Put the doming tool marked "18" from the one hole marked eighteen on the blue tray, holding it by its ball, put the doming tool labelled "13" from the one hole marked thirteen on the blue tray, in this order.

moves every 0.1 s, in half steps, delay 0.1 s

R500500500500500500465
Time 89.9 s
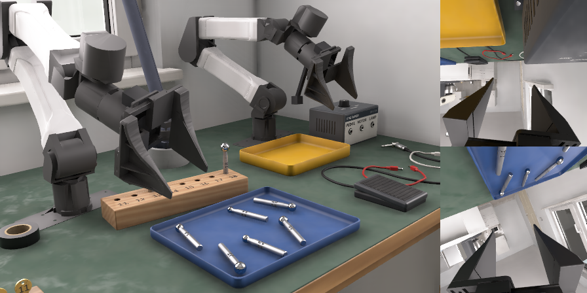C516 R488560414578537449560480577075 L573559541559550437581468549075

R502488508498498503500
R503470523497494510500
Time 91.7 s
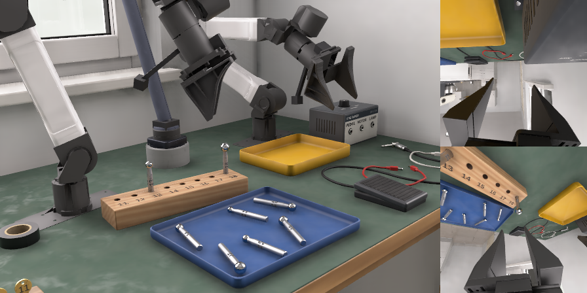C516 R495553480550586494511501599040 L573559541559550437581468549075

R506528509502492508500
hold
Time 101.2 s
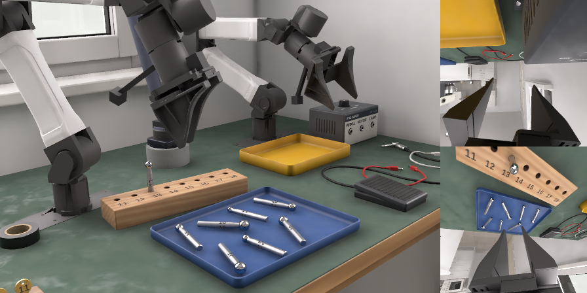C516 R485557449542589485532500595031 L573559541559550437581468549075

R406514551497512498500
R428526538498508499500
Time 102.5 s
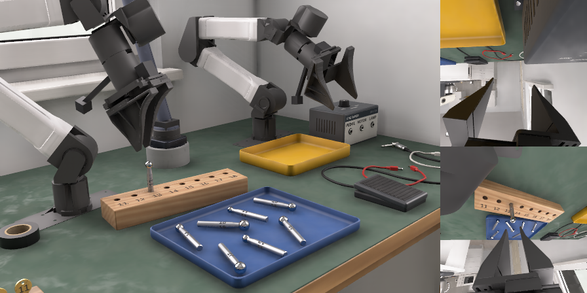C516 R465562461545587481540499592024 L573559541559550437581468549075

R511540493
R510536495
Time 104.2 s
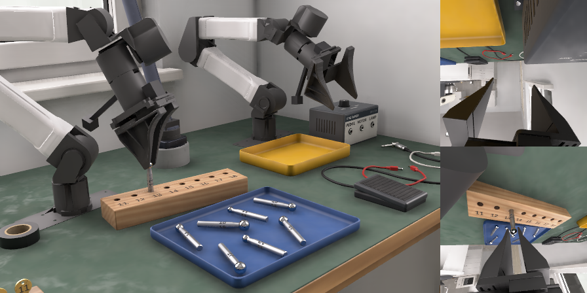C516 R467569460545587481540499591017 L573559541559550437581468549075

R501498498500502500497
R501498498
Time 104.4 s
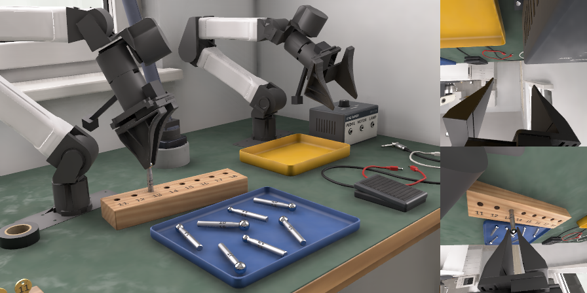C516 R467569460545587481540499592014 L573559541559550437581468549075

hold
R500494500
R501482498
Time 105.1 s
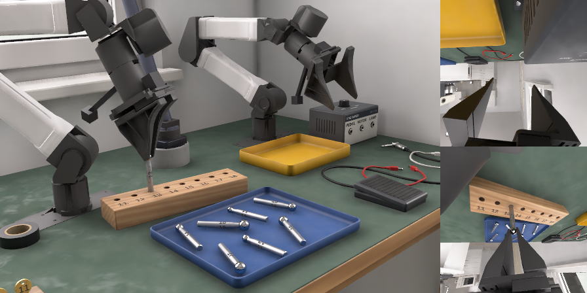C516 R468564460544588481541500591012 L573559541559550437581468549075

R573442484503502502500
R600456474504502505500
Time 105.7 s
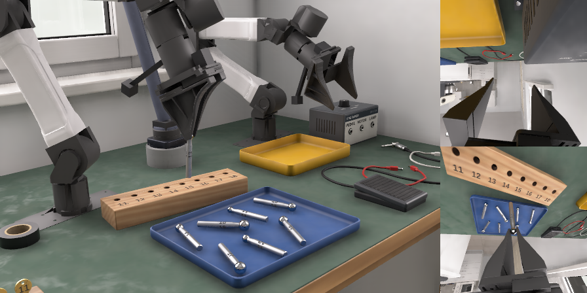C516 R489556454538591483542499591012 L573559541559550437581468549075

R627514467505502508500
R617522468505502508500
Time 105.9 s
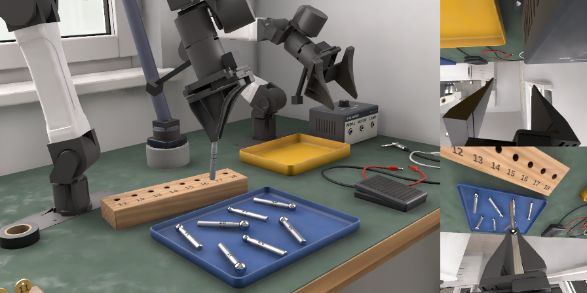C516 R500557452535592484543499590012 L573559541559550437581468549075

R604526472503500507500
R586528478501500505500
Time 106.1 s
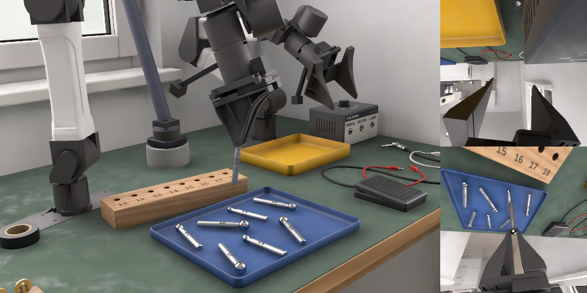C516 R509559449532593485543499590012 L573559541559550437581468549075

R570526484502500504500
R551522489
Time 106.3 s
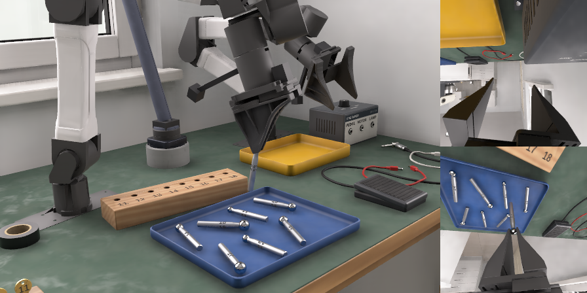C516 R516561448530594486543500590012 L573559541559550437581468549075

R536516491
hold
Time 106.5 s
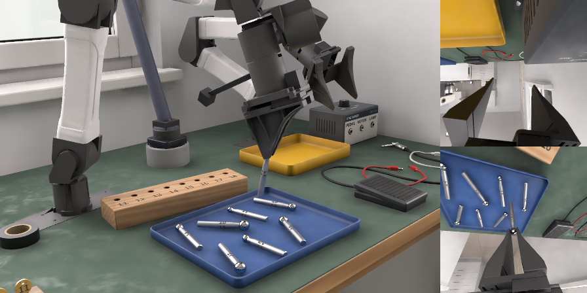C516 R519563447529595486544500590012 L573559541559550437581468549075

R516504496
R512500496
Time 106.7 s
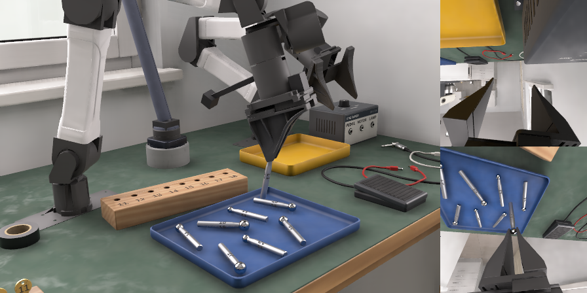C516 R520564447529595486544500590012 L573559541559550437581468549075

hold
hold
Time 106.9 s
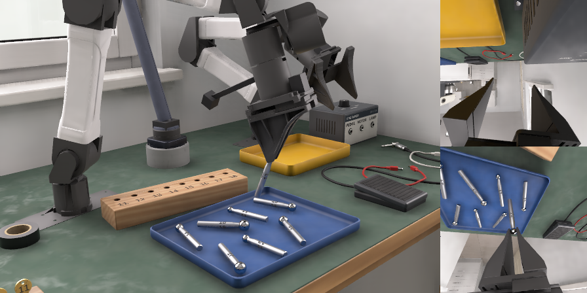C516 R520564447529595486544500590012 L573559541559550437581468549075

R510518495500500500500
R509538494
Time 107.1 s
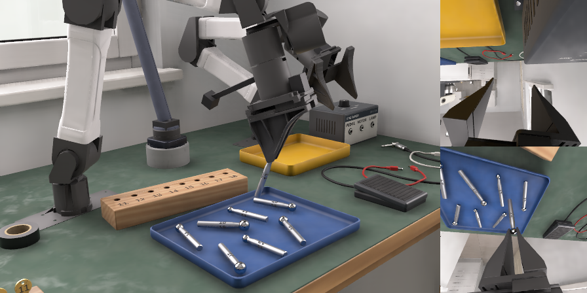C516 R520564447529595486544500590012 L573559541559550437581468549075

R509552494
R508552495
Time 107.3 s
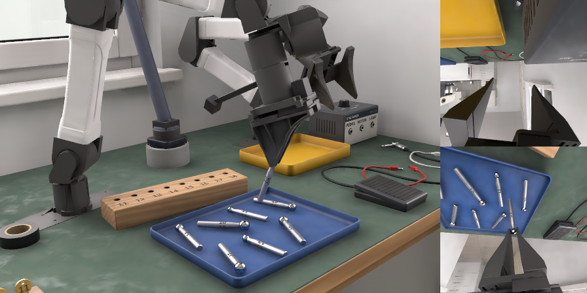C516 R521567447529595486544500590012 L573559541559550437581468549075

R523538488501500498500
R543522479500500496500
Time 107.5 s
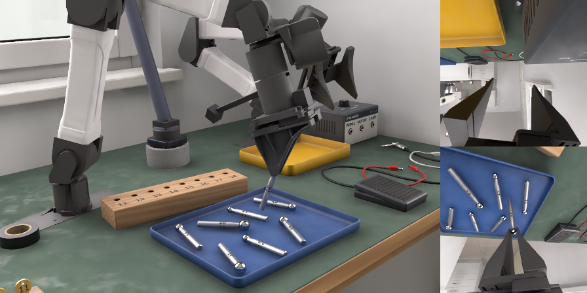C516 R522571446529595486544500590012 L573559541559550437581468549075

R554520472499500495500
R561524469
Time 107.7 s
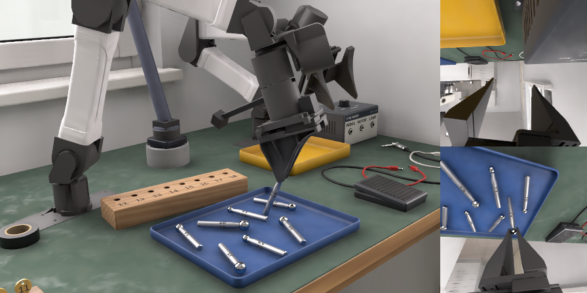C516 R525573445530594486544499590012 L573559541559550437581468549075

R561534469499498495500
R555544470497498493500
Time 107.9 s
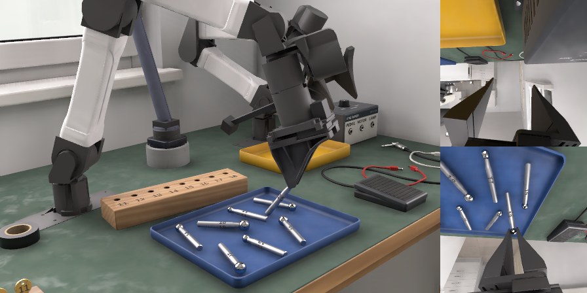C516 R530575442531594486544499590012 L573559541559550437581468549075

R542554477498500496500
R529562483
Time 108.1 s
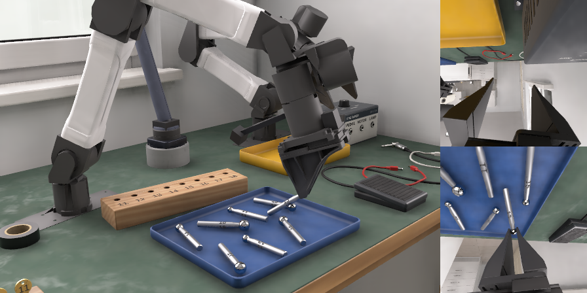C516 R533579440532594485544499590012 L573559541559550437581468549075

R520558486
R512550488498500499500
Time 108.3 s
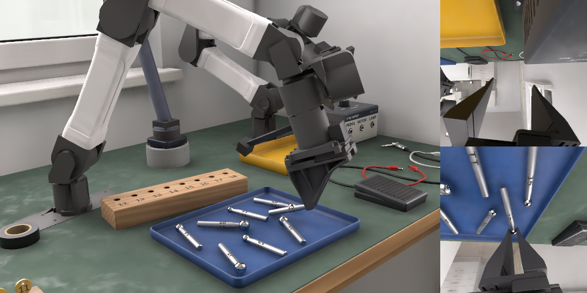C516 R536584439532593485544499590012 L573559541559550437581468549075

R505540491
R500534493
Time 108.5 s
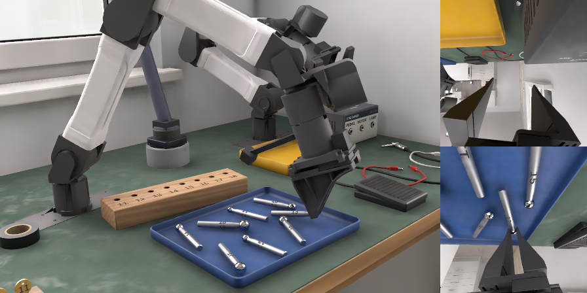C516 R537587439533593484544499590012 L573559541559550437581468549075

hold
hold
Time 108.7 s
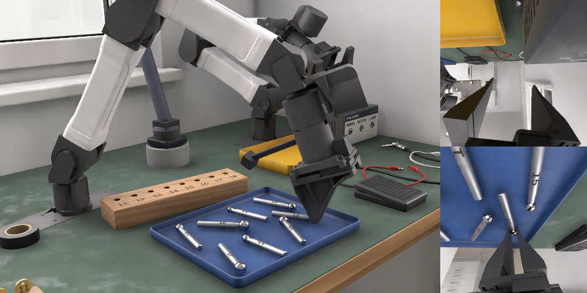C516 R537588438533593484544499590012 L573559541559550437581468549075

R499510497500500500500
R503504499498500499500
R503502499
R501504498
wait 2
R501504498498500499520
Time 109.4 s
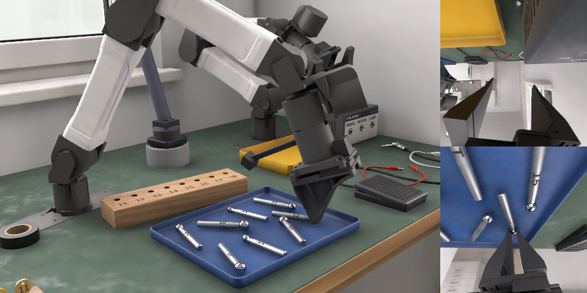C516 R537588439534593484544499590012 L573559541559550437581468549075

hold
hold
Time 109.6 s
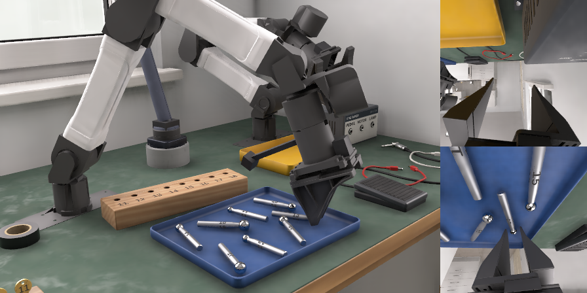C516 R538588439534593484544499590025 L573559541559550437581468549075

hold
R499488497
R501462498499500497500
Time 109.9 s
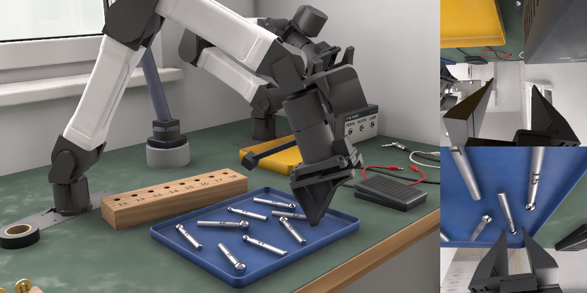C516 R538588439534593484544499590032 L573559541559550437581468549075

R495430504498500496500
R484398507495500492500
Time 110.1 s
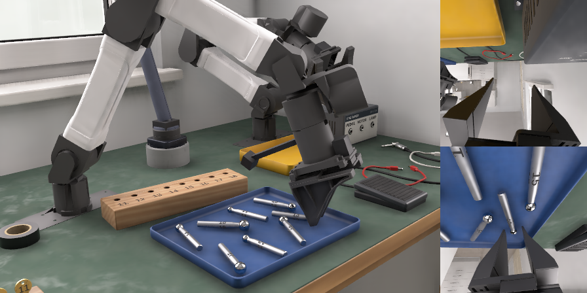C516 R537588439533593485544499590032 L573559541559550437581468549075

R463382508495502492500
R436386513
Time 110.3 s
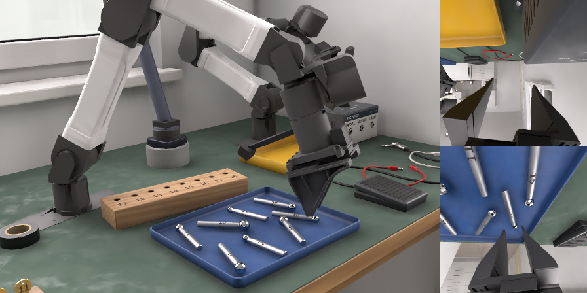C516 R535582439533593484544500590032 L573559541559550437581468549075

R421398518496502495500
R409416522496502495500
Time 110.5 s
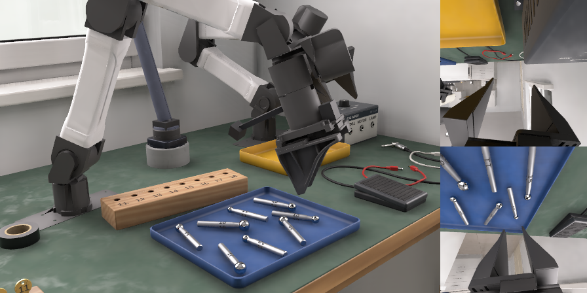C516 R532574440534593483544500590032 L573559541559550437581468549075

R409434522
R418450520497502501500
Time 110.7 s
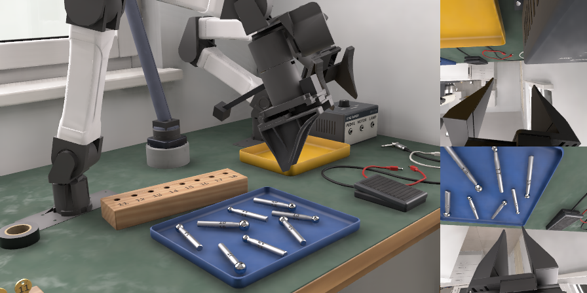C516 R526565441537591482544500590032 L573559541559550437581468549075

R433462518
R447472514
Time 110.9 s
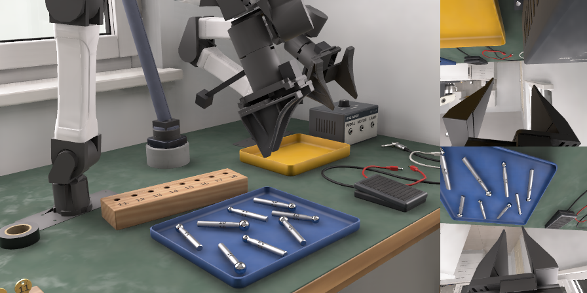C516 R518559443537591481545500589032 L573559541559550437581468549075

R463482510500502500500
hold
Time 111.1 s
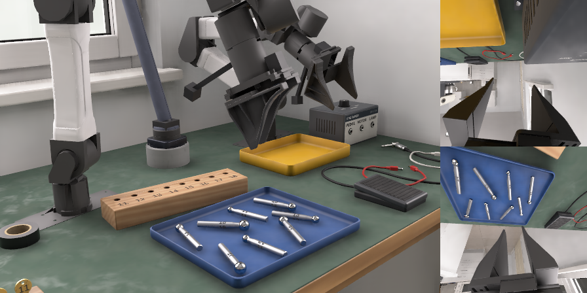C516 R514557444537591481545501589032 L573559541559550437581468549075

R486496503
hold
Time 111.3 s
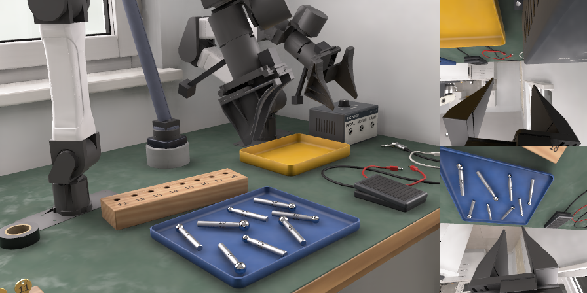C516 R512555445538591481545500589032 L573559541559550437581468549075

hold
hold
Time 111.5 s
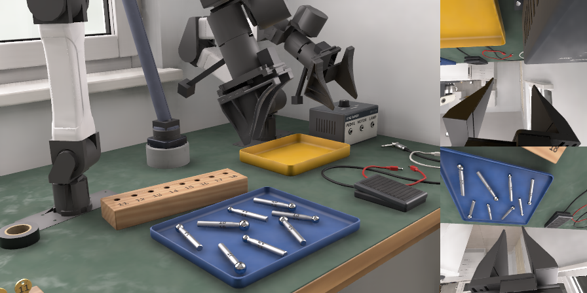C516 R512555445538591481545500589032 L573559541559550437581468549075

hold
hold
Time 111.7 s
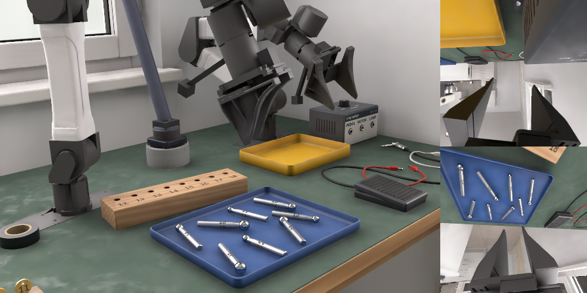C516 R512555445538591481545500589032 L573559541559550437581468549075

hold
hold
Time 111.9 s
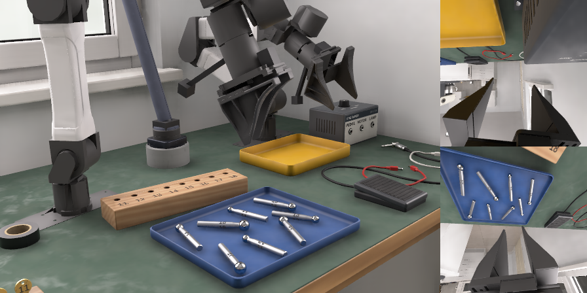C516 R512555445538591481545500589032 L573559541559550437581468549075

hold
hold
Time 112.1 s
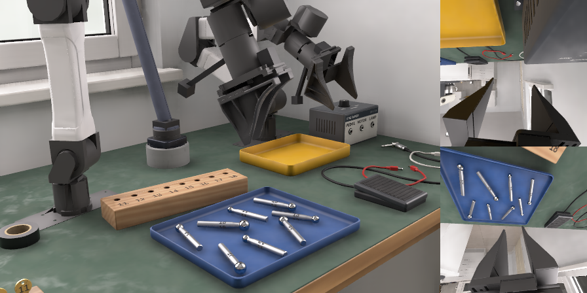C516 R512555445538591481545500589032 L573559541559550437581468549075

done
